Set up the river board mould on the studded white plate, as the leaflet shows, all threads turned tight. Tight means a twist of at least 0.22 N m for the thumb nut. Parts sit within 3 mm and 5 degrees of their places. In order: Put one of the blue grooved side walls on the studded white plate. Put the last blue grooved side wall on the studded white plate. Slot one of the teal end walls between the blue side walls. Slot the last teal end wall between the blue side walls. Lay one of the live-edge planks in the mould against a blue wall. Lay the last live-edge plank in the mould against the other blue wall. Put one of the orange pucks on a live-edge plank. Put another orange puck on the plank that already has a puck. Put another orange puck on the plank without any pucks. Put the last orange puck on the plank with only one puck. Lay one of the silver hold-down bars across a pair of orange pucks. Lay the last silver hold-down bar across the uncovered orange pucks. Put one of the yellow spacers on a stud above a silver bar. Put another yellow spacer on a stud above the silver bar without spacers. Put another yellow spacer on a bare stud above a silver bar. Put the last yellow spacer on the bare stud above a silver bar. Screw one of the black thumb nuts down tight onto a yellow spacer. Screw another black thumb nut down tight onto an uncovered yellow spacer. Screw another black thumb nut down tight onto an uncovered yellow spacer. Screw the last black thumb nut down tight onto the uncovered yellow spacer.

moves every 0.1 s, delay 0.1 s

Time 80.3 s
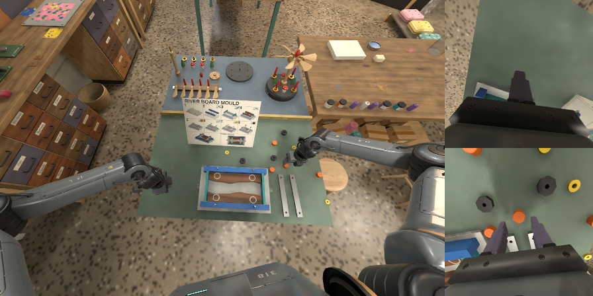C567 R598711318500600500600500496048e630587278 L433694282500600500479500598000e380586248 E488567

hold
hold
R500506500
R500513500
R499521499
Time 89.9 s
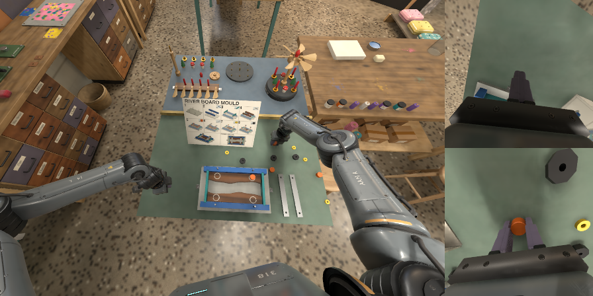C567 R586724355500600500600500496029e587606297 L433694282500600500479500598000e380586248 E488567

R499484499
R493472496
R484465491
R472471483e522473501
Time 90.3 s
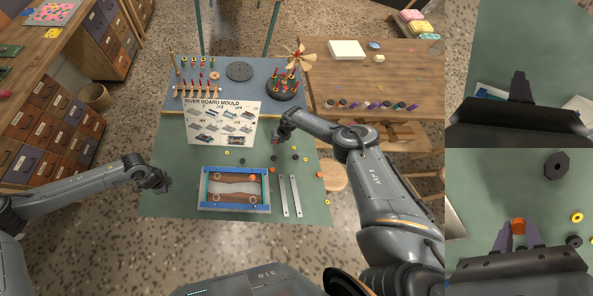C567 R584717354500600500600500496029e595599297 L433694282500600500479500598000e380586248 E488567

R461483476
R455491473
R455493472
R455494473
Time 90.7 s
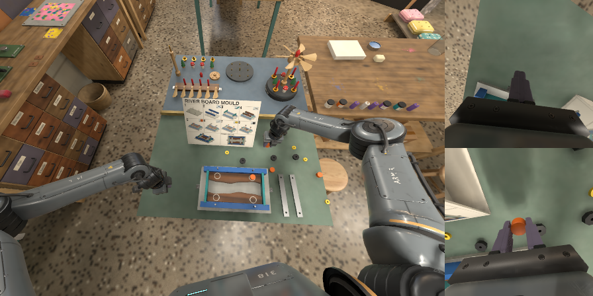C567 R569707345500600500600500496029e602591297 L433694282500600500479500598000e380586248 E488567

R455495473
R454495473
R455494473
R455494473e480502507
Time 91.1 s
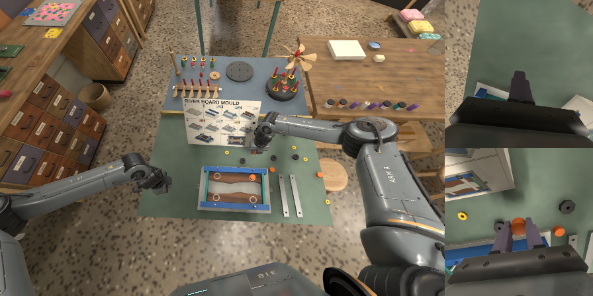C567 R546704331500600500600500496029e598592299 L433694282500600500479500598000e380586248 E488567

R455494473e477502507
R455494473e474505506
R455495473e473505505
R455495473e469505505
